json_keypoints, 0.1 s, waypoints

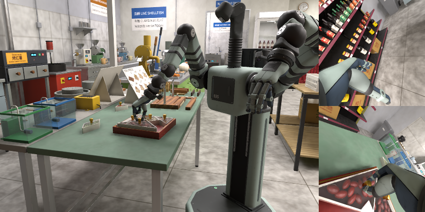R 502 -186 74, 0 0 -100, 88 -48 0, 6, tips 13 25 105, 13 50 105, 6 38 53, -8 36 47. L 502 450 263, 1 -1 -100, -100 -8 -1, 81, tips 13 10 103, 18 -89 104, 3 -89 105, -11 -90 102. Base. Camera 1069 806 411, -55 -80 -23, -82 57 0
{"right": {"points": [501.6, -185.2, 194.2, 490.5, -179.4, 74.2, 513.4, -191.8, 74.3], "thumb": [12.6, 25.3, 104.6], "index": [13.1, 50.1, 105.2], "middle": [5.7, 37.8, 52.7], "ring": [-8.3, 35.8, 47.1]}, "left": {"points": [501.2, 451.1, 382.8, 452.2, 446.2, 262.4, 552.5, 454.5, 263.3], "thumb": [12.6, 10.3, 103.3], "index": [17.7, -89.0, 104.3], "middle": [3.3, -89.5, 105.3], "ring": [-10.6, -90.1, 102.1]}, "base": [0.0, 0.0, 0.000]}

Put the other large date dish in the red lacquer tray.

{"right": {"points": [502.9, -186.0, 192.6, 493.7, -181.8, 72.6, 511.5, -191.0, 72.6], "thumb": [14.0, 39.9, 100.2], "index": [15.2, 36.7, 99.4], "middle": [5.6, 37.3, 53.3], "ring": [-8.3, 35.3, 47.4]}, "left": {"points": [500.9, 450.5, 383.4, 451.9, 445.8, 263.0, 552.1, 454.1, 263.9]}, "base": [-0.3, -0.3, 0.001]}
